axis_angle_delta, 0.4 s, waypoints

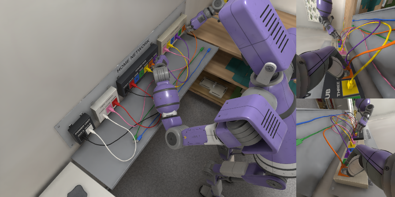R 606 -415 123, 69 2 -72, 1 100 3, 2, tips 16 35 125, 16 58 125, 7 46 63, -10 43 56. L 605 -62 122, 75 -15 -65, 9 99 -12, 2, tips 14 -34 124, 17 -57 125, 7 -45 63, -10 -42 56. Base. Camera 102 661 1077, 35 -45 -82, -82 -58 -3

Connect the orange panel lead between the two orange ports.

right position: 0.2 0.0 0.0; rotation: -0.34 -0.91 -0.24 0.1; gripper: 0.0; thumb: 0.2 2.4 -1.0; index: 0.4 -2.2 -1.0; middle: 0.0 -0.1 0.1; ring: 0.0 -0.1 0.1
left position: 0.7 0.2 -0.1; rotation: 0.65 -0.76 0.03 0.1; gripper: 0.0; thumb: 0.5 -2.4 -0.9; index: 0.3 2.1 -0.9; ring: 0.0 0.0 0.0
base: 0.0 0.0 0.0
